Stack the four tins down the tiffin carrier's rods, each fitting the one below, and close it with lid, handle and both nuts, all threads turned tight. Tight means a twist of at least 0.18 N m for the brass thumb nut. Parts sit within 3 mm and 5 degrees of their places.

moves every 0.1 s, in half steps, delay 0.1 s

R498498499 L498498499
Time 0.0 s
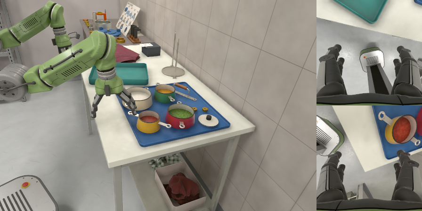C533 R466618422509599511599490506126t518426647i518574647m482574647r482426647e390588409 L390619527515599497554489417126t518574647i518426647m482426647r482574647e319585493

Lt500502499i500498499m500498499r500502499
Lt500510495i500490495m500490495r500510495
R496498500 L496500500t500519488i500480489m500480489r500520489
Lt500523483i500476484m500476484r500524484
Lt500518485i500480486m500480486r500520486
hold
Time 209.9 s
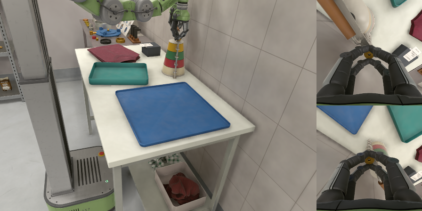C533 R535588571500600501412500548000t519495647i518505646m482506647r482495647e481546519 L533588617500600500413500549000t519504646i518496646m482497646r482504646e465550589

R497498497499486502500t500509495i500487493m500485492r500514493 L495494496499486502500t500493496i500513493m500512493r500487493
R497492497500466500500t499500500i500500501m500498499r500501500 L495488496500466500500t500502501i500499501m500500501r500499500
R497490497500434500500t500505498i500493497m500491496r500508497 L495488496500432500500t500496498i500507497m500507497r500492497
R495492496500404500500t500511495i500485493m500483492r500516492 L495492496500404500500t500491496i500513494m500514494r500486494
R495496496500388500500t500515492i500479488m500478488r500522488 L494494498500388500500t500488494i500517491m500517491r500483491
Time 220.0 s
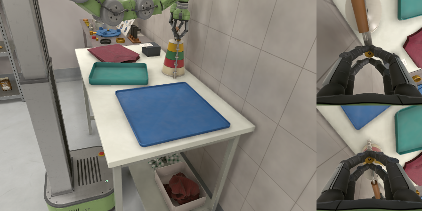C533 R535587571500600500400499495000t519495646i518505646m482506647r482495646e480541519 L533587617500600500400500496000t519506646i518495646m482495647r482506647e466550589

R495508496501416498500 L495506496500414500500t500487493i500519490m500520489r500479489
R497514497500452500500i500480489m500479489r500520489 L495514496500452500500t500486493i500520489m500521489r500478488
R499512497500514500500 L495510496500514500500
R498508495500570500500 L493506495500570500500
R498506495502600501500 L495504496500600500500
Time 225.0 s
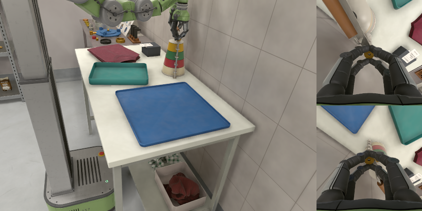C533 R535588572500600500411500546000t519495646i518505646m482506647r482496646e481545519 L533588617500600500412500547000t519505646i518495647m482495646r482506647e465551589

hold
R497496497500486500500t499513493i500481490 L495494496498486499500i500520489r500479489
R498488495500466500500t499501501i500498501m500498500r500500501 L495486496498466499500t500499501i500501500m500501501r500498500
R498490495500432500500t500504498i500493497m500492496r500506497 L495486496500432500500t500496498i500508496m500507497r500492496
R498492495500404500500t500509496i500487494m500485493r500512495 L495490496502404501500t500491496i500514493m500514493r500485493
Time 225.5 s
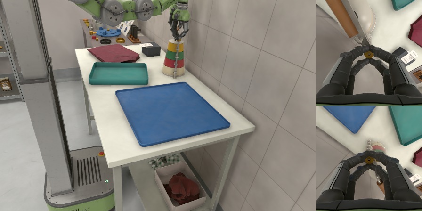C533 R535587572500600500405500532000t518494647i518507647m482507648r482495647e481543519 L533587617500600500406500533000t519506647i518494647m482494647r482506647e465550589

R495496496500388500500t500508496i500488494m500487494r500511495 L494496493500388500500t500490495i500515493m500516492
R495498496500390500500t500511495i500485492m500483492r500515493 L493496495500390500500t500487493i500520490m500520489r500480489
R497508497500414500500t500512494i500483491m500481491r500517492 L493504495500414500500t500486493i500521489m500521489r500478489
R497514497500452500500t500513493i500481490m500480489r500518490 L495514496500452500500
R498512495502514501500t500514493i500479489m500478488r500520490 L495512496500514500500t500486493m500521489r500478489
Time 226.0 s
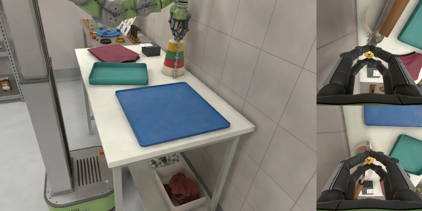C533 R535588572500600500414500449000t519495647i518506647m482506647r482495646e480540519 L533588617500600500413500450000t519505646i518495647m482495647r482505647e466551589

R498508495500570500500 L495506496500570500500t500489494i500517491m500517491r500483491
R500508496500600500500 L495504496500600500500t500486493i500521489m500521489r500479488
R498508495500606500500 L497504497500606500500
R498506495500606500500 L495504496500606500500
R498508495499600502500 L495502496500600500500r500478488
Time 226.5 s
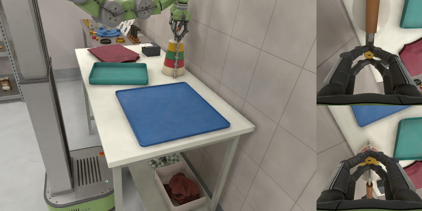C533 R535588571500600500401500512000t519495646i518505647m482506647r482496646e480544519 L533588617500600500401500513000t519505646i518494647m482498645r482507647e465551589

R498508495499566502500 L496502494499566502500
Rr500519490
R498506495500508500500 L496504494500508500500
hold
hold
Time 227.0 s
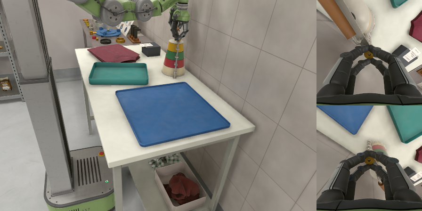C533 R535588572500600500412500548000t519495647i518505646m482506647r482496646e481546519 L533588617501600500413500549000t519503646i518494647m482498645r482508648e465551589

R498496495500486500500i500480489 L496494494499486502500m500517491
R498488495500466500500t500502499i500497499m500495498r500502499 L496486494499466502500t499502501i500503499m500498501r500497499
R498488495500432500500t500507497i500489495m500488494r500509496 L498486495500432500500t499497498i500510495m500506497r500490495
R498490495500404500500t499512494i500482491m500481490r500516492e501468498 L495490496500404500500t500491496i500517492m500514493r500483492
R496496494500388500500t500511495i500483492m500482491r500516492 L493496495500388500500t500486493i500523488m500520489r500477488
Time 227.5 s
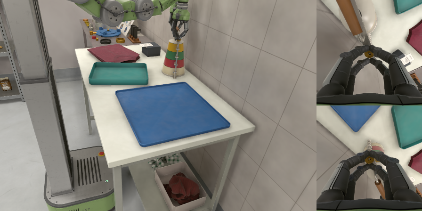C533 R535587571500600500401500515000t519495647i518506647m482506647r482495646e480542519 L533587617500600500401500516000t518506646i518494647m482496646r482508647e466550589

R495498496500390500500t500512494i500482491m500481490r500517491 L493498497500390500500i500522488
R497508497500414500500t500513493i500480489m500479489r500519490 L493506495500414500500
R497514497500452500500t500514493r500520490 L495512496500452500500
R497512497500514500500 L495510496500514500500
R498508495500570500500m500478488 L495506496500570500500t500494497i500513494m500510495r500487494
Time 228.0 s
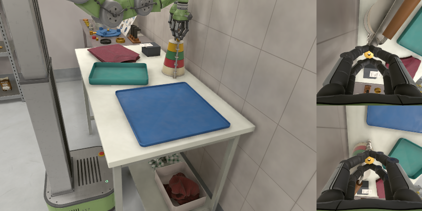C533 R535588571500600500415500448000t519495646i518506647m482506647r482496646e480540518 L533588617500600500414500449000t519505646i518494647m482497646r482507647e466551589

R500506496500600500500 L495506496500598500500t500490495i500519490m500516492r500481491
R500506496500606500500m500481490r500517491 L495504496500606500500t500487494i500523488m500518490r500477488
R498504495500606500500t499513493i500482491 L495504496502608501500
R497504497500600500500m500478488 L495502496502600501500i500521488
R497504497500568500500i500482490 L495502496500566500500t499491495i500521489m500514493r500480489
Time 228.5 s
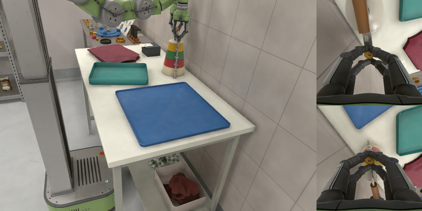C533 R535588571500600500404500529000t519494647i518503645m482508648r482500644e481544519 L533588617500600500405500531000t519501645i518493648m482500644r482507647e465551589

Rm500475487 L493502495499528502500t499492496i500521489m500513494r500480490
Lt499491495m500513493r500478489
L496504494i500521489m500514493
Lm500513493
Lt500492496i500522488m500514492r500476487
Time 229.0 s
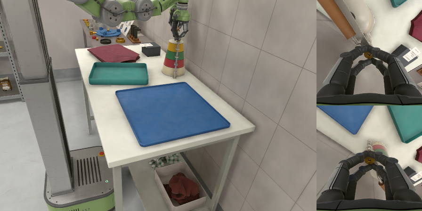C533 R535588571500600500412500548000t519493647i518503645m482510648r482501644e481545519 L533588617500600500412500548000t519500644i518494648m482500644r482509648e465551589

Ri500483491 L496502494
R497494497t500511494i500489493m500481490r500508495 L496492494t500497498i500516491m500509495r500482490
R497486497499500502500t500503500i500501501m500494498r500495503 L494482498500500500500t500503501i500507496m500499500r500491495
R497486497500486500500t500507497i500493497m500487494r500504499 L487482512500486500500t500513502i500494498m500488502r500503498
R495494496500466500500t500512494i500484492m500479489r500514493 L479484526500468500500t500518503i500488499m500483502r500510499
R495500496500434500500t500517491i500476487m500473485r500522487 L480490522500446500500t500521502i500483499m500480502r500516500
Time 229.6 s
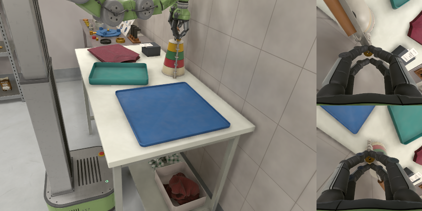C533 R535586571500600500407500537000t519494647i518505646m482508648r482497646e481543519 L532586619499600499408500539009t519511646i518486648m482490646r482511646e465550590

R495500496500412500500r500522487 L488490513503430499500t500517501i500482498m500482501r500517501
R495500496500434500500 L493496501500420500500i500488499r500512500
Ri500477487 L496496494500422500500i500494500
L494498493500436500500i500500501
R499496493500500500500t500510495i500486493m500483492r500513494 L494498493500452500500i500501500
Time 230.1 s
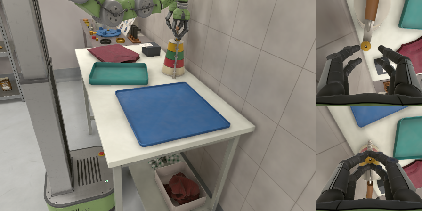C533 R535587572500600500400500495000t519494647i518505646m482507647r482497646e480541519 L531585622500600500403500476041t519528647i518471647m482473647r482528647e465550591

R498498495t500502498i500496498m500493497r500503499 L493500495500458500500i500501500
R498498495m500494497 L495498496500464500500
Ri500496498r500503498 L494498493500478500500
Rt500503498i500496498
Rm500494497r500503498
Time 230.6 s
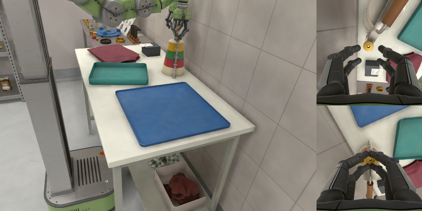C533 R535587572500600500400500495000t519493646i518505646m482508647r482495646e480541519 L531586622500600499412500452040t519528647i518472647m482472647r482528646e465551591

L493496495
hold
R495498496 L496498499502504501500
R491500496i500497498 L502502501502508501500
R491506496 L501508498
R495510496m500495497 L498510495
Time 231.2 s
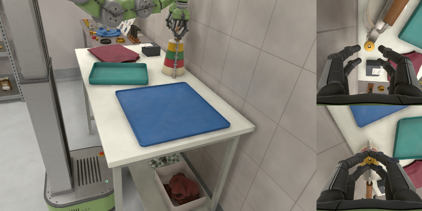C533 R534587572500600500400500495000t519493646i518505646m482507647r482495646e480542519 L532587622499600500410499456040t519528647i518472647m482472647r482528646e465550591

R497512497t500503499i500497499 L495512496
R497512497 L495508496
Rt500502499r500503499 L495504496
Rt500508496i500489495m500487494r500511495
Rt500514493i500480490m500478489r500519490
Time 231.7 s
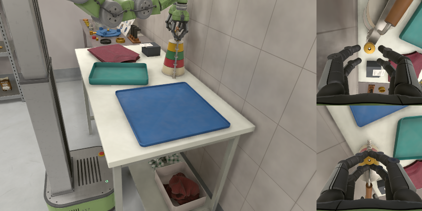C533 R534589572500600500400500495000t519494646i518504645m482506646r482496645e480543519 L532590622499600500410500456040t519528647i518472647m482472647r482528646e465551591

Rt500516492i500478488m500476487r500522488
Rm500476487
hold
Lt500497500i500503500m500503500r500497500
Rt500516492 L495498496t500496499i500505499m500505499r500496499
Ri500478488m500476487 L494500498t500488497i500517496m500517495r500483496
Rm500475487r500523488 Lt500496500i500504500m500504500r500497500
L497498497t500497501i500503501m500503501r500497501
Lt500503501i500496501m500500502r500499502
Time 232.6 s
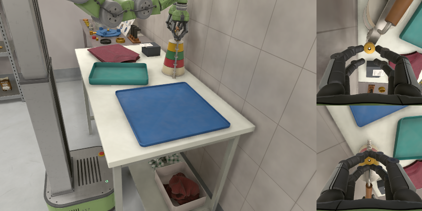C533 R534589572500600500400500495000t519494646i518505645m482506646r482496645e480543519 L532590622499600500410500456023t519520645i518481645m482483644r482518645e465551591

Ri500477488 Lm500503501
Lm500505500r500496500
L495498496m500505500r500495500
Lm500505500r500495500
Lm500505500r500495500
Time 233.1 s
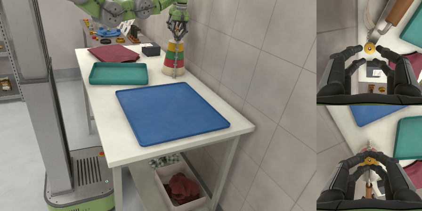C533 R534589572500600500400500495000t519494646i518504646m482506647r482496646e480543519 L532590622499600500410500456029t519523646i518477646m482485647r482516646e465551591

Lm500505500r500495500
Lm500505500r500495500
Lm500505500r500495500
Lm500505500r500495500
Li500501500m500503499
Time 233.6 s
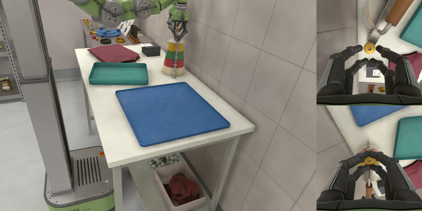C533 R534589572500600500400500495000t519494646i518504646m482506647r482496646e480543519 L532590622499600500410500456030t519523646i518477646m482492647r482509647e465551591

Lt500486495i500520493m500519489r500481490
Lt500498500i500501500m500503499r500497499
Li500499501r500498500
Lt500490497i500516495m500517491r500481491
Lt500476489i500534483m500534477r500465476
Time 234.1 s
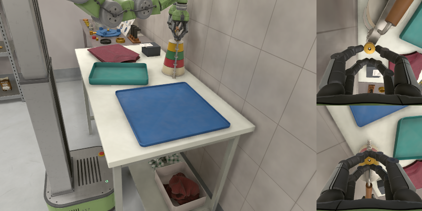C533 R534589572500600500400500495000t519494646i518504646m482506647r482496646e480543519 L532590622499600500410500456024t519520646i518480646m482494647r482507647e465551591

Lt500469482i500543472m500543464r500456463
Lt500470483i500542473m500542465r500458464
Lt500469483i500542473m500543465r500457464
Lt500470484
Lr500457465
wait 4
L495494496
hold
hold
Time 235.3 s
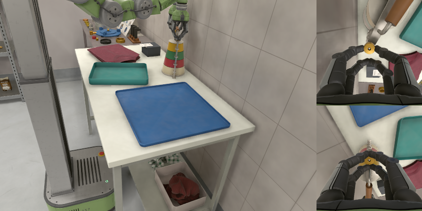C533 R534589572500600500400500495000t519494646i518504646m482506647r482496646e480543519 L532590622499600500410500456018t519517645i518482645m482496645r482505646e465551591

L499494497501516498500
L501494498501528498500
L500494496500522500500
hold
hold
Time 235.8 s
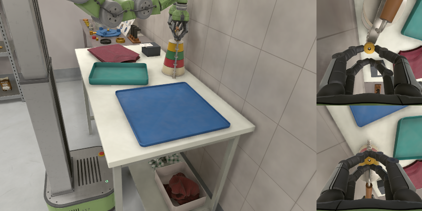C533 R534589572500600500400500495000t519494646i518504646m482506647r482496646e480543519 L532590622500600500405500468018t519517645i518483645m482496645r482505646e465551591

L500496496498516499500
L501496496498530499500
L500494496500524500500
hold
hold
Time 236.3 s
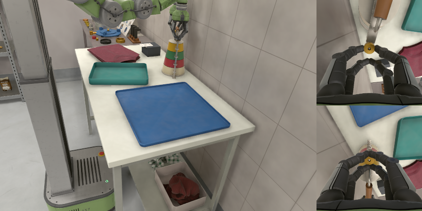C533 R534589572500600500400500495000t519494646i518504646m482506647r482496646e480543519 L533590623500600500402500482018t520517645i518483645m482496645r482505646e465550591

L500494496500516500500
L502496494500530500500
L500496494500524500500
hold
hold
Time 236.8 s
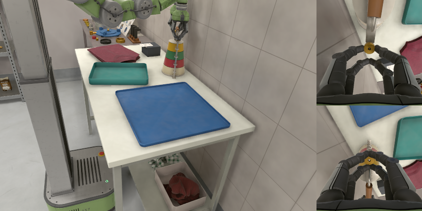C533 R534589572500600500400500495000t519494646i518504646m482506647r482496646e480543519 L533590623499600500400499495018t520517645i518483645m482496645r482505646e466549591

L499494493498518499500
L500494494498530499500
L500496494500524500500
hold
hold
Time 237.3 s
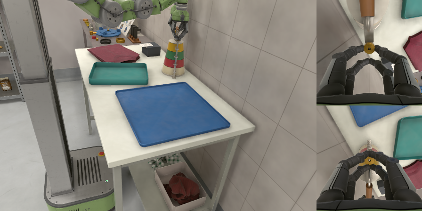C533 R534589572500600500400500495000t519494646i518504646m482506647r482496646e480543519 L534590623500600500400500509018t520517645i518483645m482496645r482505646e466548591

L499494493498518499500t498470484i501542473
L500494494498530499500i501542473
L500496494500524500500i501543473
Li501542473
Li501542473
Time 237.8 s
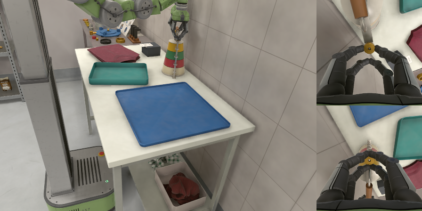C533 R534589572500600500400500495000t519494646i518504646m482506647r482496646e480543519 L535590623500600500403500523018t519517645i518483645m482496645r482505646e466547591

Li501542473
L496494494500506500500i502542473
L499494493500518500500i502542473
L500496494500528500500i502542473
L499494493500524500500i502542473
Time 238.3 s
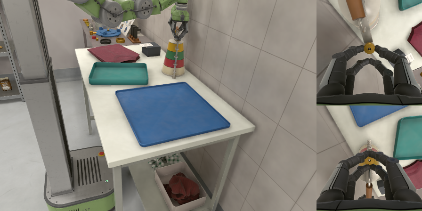C533 R534589572500600500400500495000t519494646i518504646m482506647r482496646e480543519 L535590622500600500405500532018t519517645i518483645m482496645r482505646e467546591

Li502542473
L496496494i502542473
R496504494 Li502542473
L496494494498506499500i502542473
L499496493498518499500i502542473
L499496493500530500500i502542473
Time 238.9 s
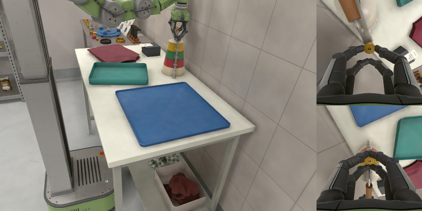C533 R534589572500600500400500495000t519494646i518504646m482506647r482496646e480543519 L535590622500600500407500537018t519517645i518483645m482496645r482505646e467546591

L499494493500524500500i502542473
L497496492500512500500i502543473
L496496494i502542473
Li502542473
Li502542473
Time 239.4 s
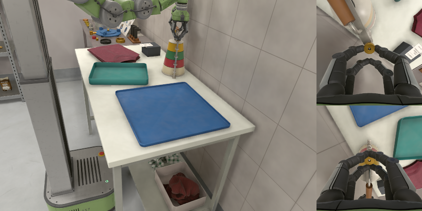C533 R534589572500600500400500495000t519494646i518504646m482506647r482496646e480543519 L536590622500600500413500549018t520517645i518483645m482496645r482505646e467546591

Lt499477489i502534482m500534477r500465476
Lt500492497i501513496m500513494r500487494
Lt500501500i500500501m500500501r500501500
Li500499500m500499500
Lt499501499i500498499m500499499r500501499
Lt499501500i500498499m500498499r500501499
Lt499505500i500495500m500493500r500506500
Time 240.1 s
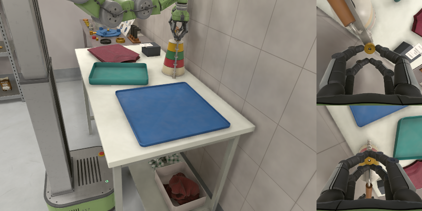C533 R534589572500600500400500495000t519494646i518504646m482506647r482496646e480543519 L536590622500600500413500550024t520521645i518480645m482493646r482508646e467546591

Lt499511501i500491501m500484500r500515500
Lm500483501r500517501
Lt500504500i500496500r500513500
Lt500499500i500501500m500493500r500507500
Lt500496500
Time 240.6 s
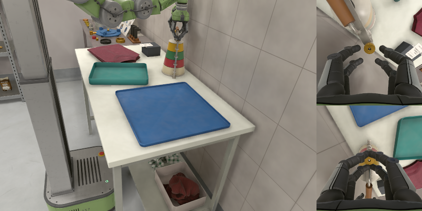C533 R534589572500600500400500495000t519494646i518504646m482506647r482496646e480543519 L536590622500600500413500550042t519530646i518472646m482476647r482524647e467545591

L495496496500498500500
L494496498500492500500
L493496497500484500500
L492496499500474500500
L490496498500466500500
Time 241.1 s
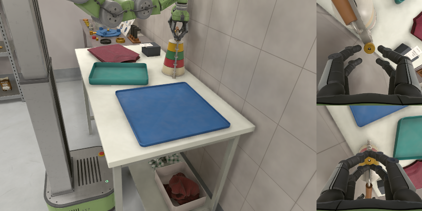C533 R534589572500600500400500495000t519494646i518504646m482506647r482496646e480543519 L536590622500600500408500540036t519526646i518474646m482474646r482526647e467546591

L490496498500462500500
L490498498502460501500
L490498498502460501500
L488498497500460500500
L488498497500462500500
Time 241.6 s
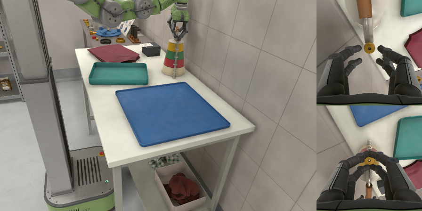C533 R534589572500600500400500495000t519494646i518504646m482506647r482496646e480543519 L534589623500600500400500509036t519526646i518474646m482474646r482526647e466547591

L491498496500464500500
L491498496500470500500
L491498494500478500500
hold
hold
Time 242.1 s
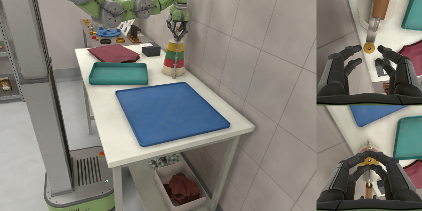C533 R534589572500600500400500495000t519494646i518504646m482506647r482496646e480543519 L533590622500600500402500482036t519526646i518474646m482474646r482526647e465550592

L497496497
hold
hold
hold
L497500497r500499500
Lt500494499i500509498m500509498r500490498
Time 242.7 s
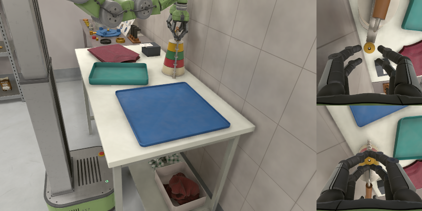C533 R534589572500600500400500495000t519494646i518504646m482506647r482496646e480543519 L533589623500600500402500483036t519526646i518474646m482474646r482526647e465549592

Lt500499500i500501500m500502500r500498500
Lt500496501i500504501m500504501r500496501
Lt500497501i500502501m500502501r500497501
Lm500504500
Lt500495500i500505500m500505500r500494500
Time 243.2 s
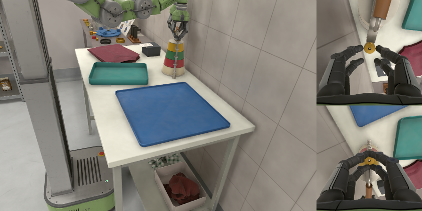C533 R534589572500600500400500495000t519494646i518504646m482506647r482496646e480543519 L533590623500600500402500483025t519521647i518479646m482480647r482519647e465549592

Lt500495500i500505500m500505500r500494500
Lt500499500i500505500m500505500r500494500
Li500499500m500505500r500494500
Lm500505500r500494499
Lt500500499m500505500r500494499
